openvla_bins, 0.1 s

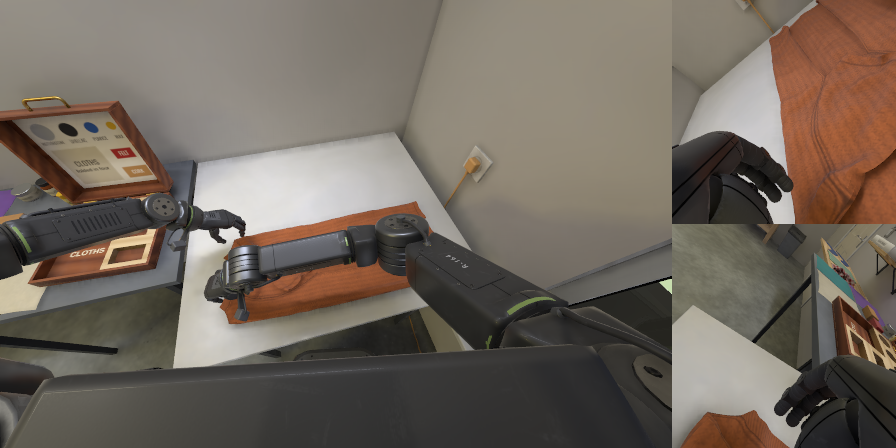R -265 187 563, -1 55 83, -100 -2 0, 40, tips 13 13 105, 18 65 106, 3 65 106, -11 66 102, -24 68 92. L -307 38 665, 0 56 83, -86 42 -28, 39, tips 13 -13 104, 17 -65 105, 3 -65 105, -11 -66 103, -23 -68 92. Base. Head -3 56. Camera 1437, 0 -55 -84

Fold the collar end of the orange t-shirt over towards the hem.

128 129 127 128 128 128 126 128 128 128 128 128 128 128 128 128 128 128 128 128 128 128 128 128 127 128 128 128 124 128 128 128 128 128 128 128 128 128 128 128 128 128 128 128 127 128 128 128 128
